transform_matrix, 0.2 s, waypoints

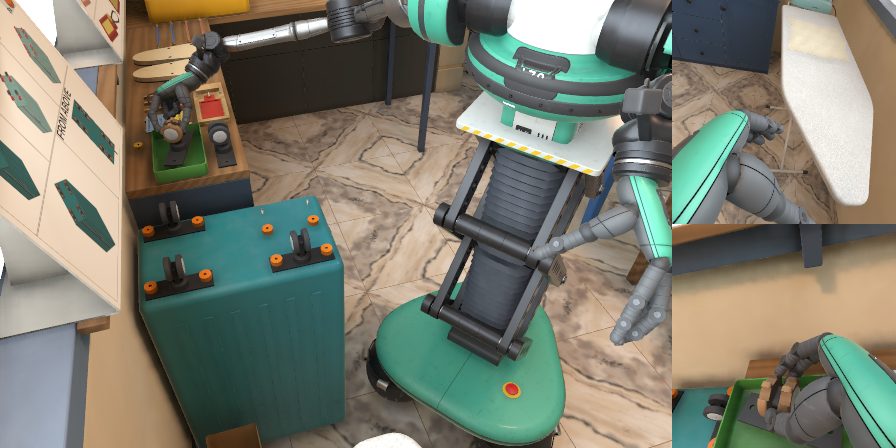R 324 -732 886, 57 46 -68, 63 -78 0, 35, tips 15 21 124, 24 73 125, 6 69 125, -10 43 56, -22 42 51. L 483 211 1109, 59 -40 -70, -36 -91 21, 96, tips 15 12 123, 21 -106 124, 4 -106 125, -13 -107 122, -28 -104 102. Base. Camera 944 232 1568, -58 -45 -68, -60 80 -2
right matrix: 0.526 0.628 0.574 0.324 0.428 -0.779 0.459 -0.732 0.734 0.004 -0.679 0.886; gripper: 0.035; thumb: 0.015 0.021 0.124; index: 0.024 0.073 0.125; middle: 0.006 0.069 0.125; ring: -0.010 0.043 0.056; little: -0.022 0.042 0.051
left matrix: 0.721 -0.364 0.589 0.483 -0.134 -0.908 -0.397 0.211 0.680 0.207 -0.704 1.109; gripper: 0.096; thumb: 0.015 0.012 0.123; index: 0.021 -0.106 0.124; middle: 0.004 -0.106 0.125; ring: -0.013 -0.107 0.122; little: -0.028 -0.104 0.102
base: 0.000 0.000 0.000

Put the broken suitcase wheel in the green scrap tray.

right matrix: 0.527 0.627 0.574 0.324 0.428 -0.779 0.459 -0.732 0.735 0.004 -0.678 0.880; gripper: 0.020; thumb: 0.019 0.047 0.117; index: 0.022 0.057 0.121; middle: 0.006 0.056 0.120; little: -0.021 0.041 0.051
